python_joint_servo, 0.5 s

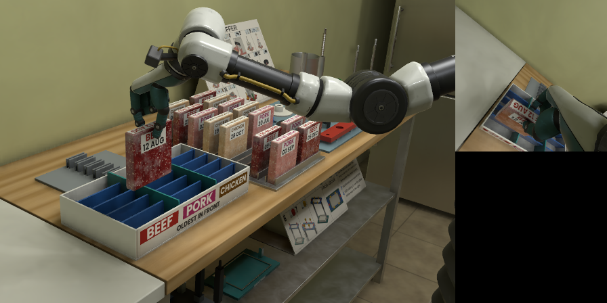R joints 61 -11 47 -27 -78 36, 704 -176 248, 0 1 -100, 87 -50 -1, 8, tips 15 31 124, 15 63 125, 7 45 62, -10 42 56, -22 42 51. Torso joints 448. Base. Camera 487 824 638, 6 -92 -39, -99 -9 6
arm.servo_j([1.062, -0.186, 0.821, -0.477, -1.367, 0.636])
arm.gripper.move(0.008)
arm.move_thumb(0.015, 0.031, 0.124)
arm.move_index(0.015, 0.063, 0.125)
arm.move_middle(0.007, 0.045, 0.062)
arm.move_ring(-0.010, 0.042, 0.056)
arm.move_little(-0.022, 0.042, 0.051)
torso.move(0.448)
base.move(0.000, 0.000, 0.000)

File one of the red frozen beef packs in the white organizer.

arm.servo_j([0.963, -0.174, 0.664, -0.516, -1.137, 0.746])
arm.gripper.move(0.000)
arm.move_thumb(0.017, 0.044, 0.121)
arm.move_index(0.017, 0.049, 0.121)
arm.move_little(-0.021, 0.042, 0.051)
